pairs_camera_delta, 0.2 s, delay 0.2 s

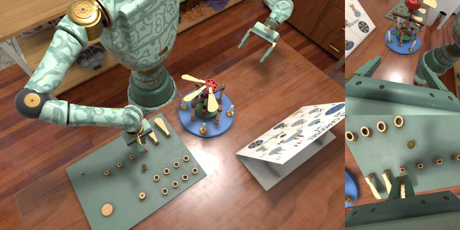R -130 114 987, 7 49 87, -84 50 -22, 11. L 355 -280 1064, -53 79 32, -69 -62 38, 110. Base. Camera 1765, -5 -47 -88

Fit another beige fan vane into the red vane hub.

R: position x=+21 y=-62 z=-88 rotation rx=+0.6 ry=+4.4 rz=+9.0 grip=-11 | L: position x=+0 y=+0 z=+0 | base forward=+0 left=+0 turn_left=+0.0
